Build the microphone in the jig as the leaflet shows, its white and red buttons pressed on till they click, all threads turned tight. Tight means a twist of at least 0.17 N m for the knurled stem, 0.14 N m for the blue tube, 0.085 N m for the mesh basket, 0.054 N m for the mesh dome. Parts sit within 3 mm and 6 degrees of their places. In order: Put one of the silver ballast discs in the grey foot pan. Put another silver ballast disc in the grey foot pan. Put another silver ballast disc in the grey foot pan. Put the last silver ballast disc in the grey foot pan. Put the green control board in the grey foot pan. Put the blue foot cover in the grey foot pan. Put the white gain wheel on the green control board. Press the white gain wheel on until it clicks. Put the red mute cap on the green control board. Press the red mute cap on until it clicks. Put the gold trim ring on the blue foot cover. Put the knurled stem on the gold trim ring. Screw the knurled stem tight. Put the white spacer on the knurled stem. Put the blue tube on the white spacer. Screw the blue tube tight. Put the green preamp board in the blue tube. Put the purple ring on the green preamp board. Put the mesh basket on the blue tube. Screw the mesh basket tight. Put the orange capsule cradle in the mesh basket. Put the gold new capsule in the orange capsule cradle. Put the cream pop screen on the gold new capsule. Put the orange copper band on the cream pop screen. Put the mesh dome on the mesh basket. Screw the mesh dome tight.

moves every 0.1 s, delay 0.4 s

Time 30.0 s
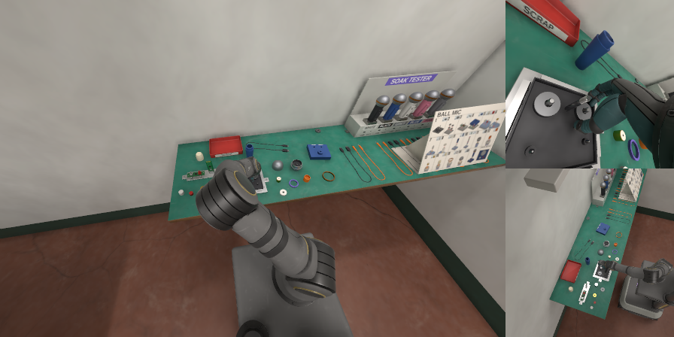C551 R503663374501600498533501594039t512513605i520564605m505565605e490566289

R473470491500480500500
R464482487500472500500
R460493484500468501500m500499500
R460499481500467501500
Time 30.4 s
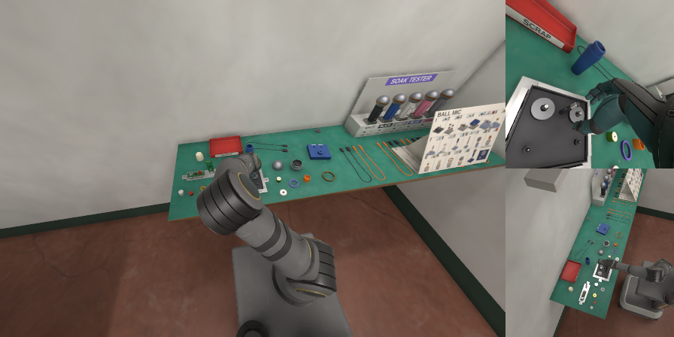C551 R501653374500600499530501595045t512511605i520570605m505569605e494560283

R460501480500467501500
R461501479500468501500
R461501477500468501500
R462501476500467501500
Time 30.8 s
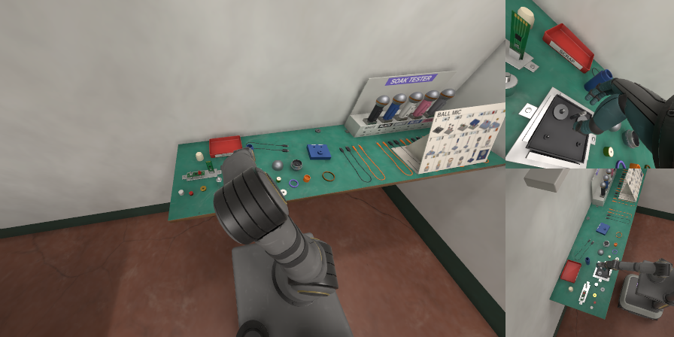C551 R488647369501600499495501600044t512511605i520568605m505568605e505553281

R464502474500467501500
R468506477500470501500
R474516480500476502500
R481522486499484502500
